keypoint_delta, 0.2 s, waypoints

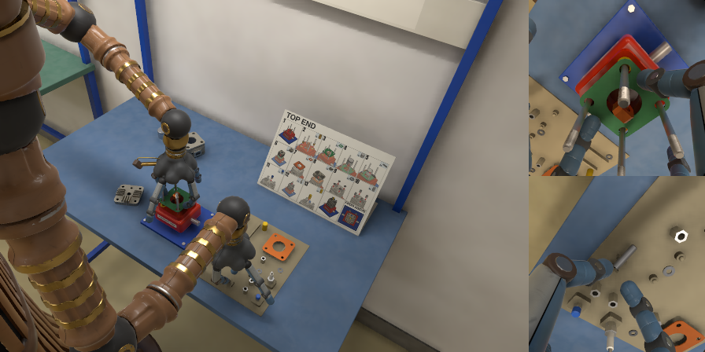R -9 1053 664, 0 100 1, 60 0 80, 20, tips 0 -20 179, 146 0 157, 0 20 179, -146 0 158. L -198 986 893, -6 100 -7, -85 -1 52, 66, tips 0 43 178, 116 0 177, 0 -42 178, -117 0 176. Base. Camera 1108, 6 69 72, 100 -9 0

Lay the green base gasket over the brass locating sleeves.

R500500500497500496503500504t500500500i500500500m500500500r500500499 L500501500513500492488499507t500489496i500500500m499517493r500500500 B500500500
